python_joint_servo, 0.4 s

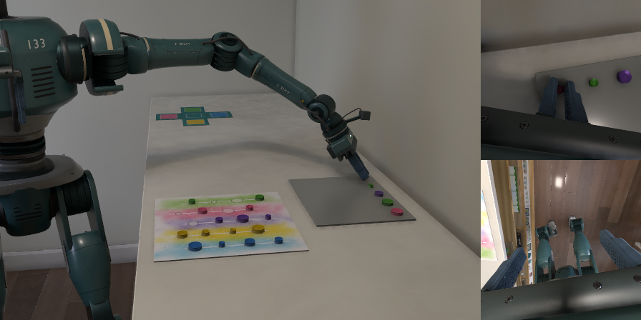R joints 113 28 -85 112 -65 96 -94, 347 -61 281, 0 0 -100, 0 -100 0, 110. L joints 71 94 -106 59 -80 27 16, 317 818 23, 38 43 -82, 75 -66 0, 12. Torso joints 420. Base. Camera 1334 -53 510, -85 42 -33, 45 90 0
right.servo_j([1.977, 0.486, -1.491, 1.953, -1.135, 1.679, -1.635])
right.gripper.move(0.110)
left.servo_j([1.245, 1.635, -1.851, 1.023, -1.393, 0.475, 0.287])
left.gripper.move(0.012)
torso.move(0.420)
base.move(0.000, 0.000, 0.000)

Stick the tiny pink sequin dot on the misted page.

left.servo_j([1.250, 1.643, -1.839, 1.032, -1.408, 0.488, 0.292])
left.gripper.move(0.008)
